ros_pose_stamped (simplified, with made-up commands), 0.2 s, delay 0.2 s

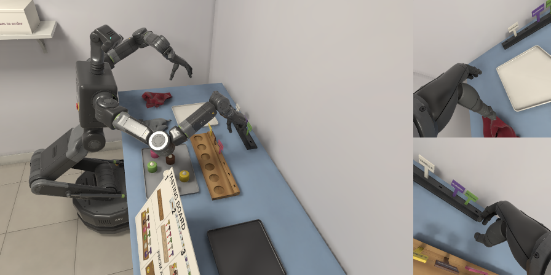R 628 -461 947, 3 4 -100, 99 -12 2, 26, tips 14 26 125, 23 67 125, 6 67 125, -10 40 66, -21 39 60. L 505 -9 1021, 0 0 -100, -100 0 0, 96, tips 15 12 123, 21 -106 124, 4 -106 125, -13 -107 122, -28 -104 102. Base. Camera 42 -1312 1770, 34 67 -66, 91 -40 7
right_pose: {position: {x: 0.6283, y: -0.4608, z: 0.9472}, orientation: {x: -0.748, y: -0.663, z: -0.024, w: 0.005}}
right_gripper: {position: 0.0261}
right_thumb: {thumb_x: 0.0144, thumb_y: 0.0260, thumb_z: 0.1247}
right_index: {index_x: 0.0234, index_y: 0.0670, index_z: 0.1254}
right_middle: {middle_x: 0.0059, middle_y: 0.0672, middle_z: 0.1251}
right_ring: {ring_x: -0.0100, ring_y: 0.0402, ring_z: 0.0659}
right_little: {little_x: -0.0213, little_y: 0.0388, little_z: 0.0599}
left_pose: {position: {x: 0.5046, y: -0.0089, z: 1.0210}, orientation: {x: 0.708, y: -0.707, z: -0.001, w: 0.000}}
left_gripper: {position: 0.0960}
left_thumb: {thumb_x: 0.0151, thumb_y: 0.0120, thumb_z: 0.1231}
left_index: {index_x: 0.0211, index_y: -0.1057, index_z: 0.1242}
left_middle: {middle_x: 0.0040, middle_y: -0.1062, middle_z: 0.1253}
left_ring: {ring_x: -0.0125, ring_y: -0.1069, ring_z: 0.1215}
left_little: {little_x: -0.0281, little_y: -0.1044, little_z: 0.1022}
base: {forward: 0.0000, left: 0.0000, turn_left: 0.000}

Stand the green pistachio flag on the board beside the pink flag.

right_pose: {position: {x: 0.6962, y: -0.4340, z: 0.9480}, orientation: {x: -0.753, y: -0.658, z: -0.010, w: 0.000}}
right_gripper: {position: 0.0265}
right_thumb: {thumb_x: 0.0146, thumb_y: 0.0261, thumb_z: 0.1247}
right_middle: {middle_x: 0.0054, middle_y: 0.0669, middle_z: 0.1256}
right_ring: {ring_x: -0.0101, ring_y: 0.0403, ring_z: 0.0658}
right_little: {little_x: -0.0210, little_y: 0.0387, little_z: 0.0598}
left_pose: {position: {x: 0.5044, y: -0.0089, z: 1.0213}, orientation: {x: 0.707, y: -0.707, z: -0.001, w: 0.000}}
base: {forward: 0.0002, left: 0.0000, turn_left: 0.000}
